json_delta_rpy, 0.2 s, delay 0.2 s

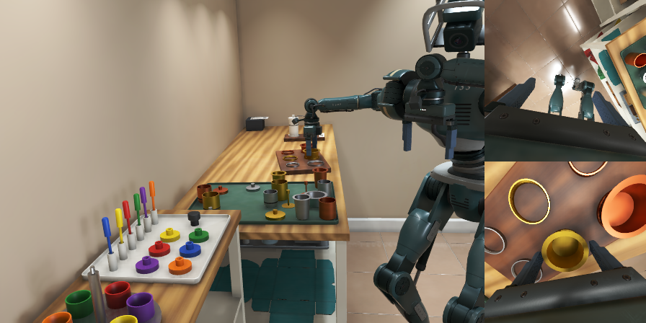R 86 -665 56, 1 -1 -100, -83 -56 -1, 89. L 391 143 252, 0 0 -100, 0 -100 0, 110. Base. Camera 1340 806 536, -50 -83 -26, -85 53 -7

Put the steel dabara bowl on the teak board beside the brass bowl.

{"right": {"position": {"x": 5.2, "y": 7.0, "z": 19.1}, "rotation": {"roll": 0.0, "pitch": 0.0, "yaw": 0.2}}}
